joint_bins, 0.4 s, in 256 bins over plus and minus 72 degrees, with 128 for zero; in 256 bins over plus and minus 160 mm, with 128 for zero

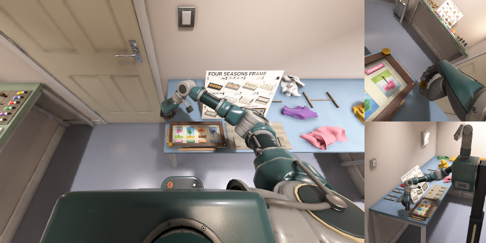R joints 49 20 -67 79 82 -69 -62, 482 72 869, 2 0 -100, -30 95 -1, 16, tips 15 31 124, 24 61 125, 6 64 125, -10 43 56, -22 42 51. Torso joints 793. Base. Head 0 62. Camera 119 -3 1495, 47 0 -88, 0 -100 0

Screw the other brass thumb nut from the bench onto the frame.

138 115 121 108 140 97 76 4 128 129 128 128 128 128 128 127 128 128 128 128 128 128 128 128 128 128 128 128 128
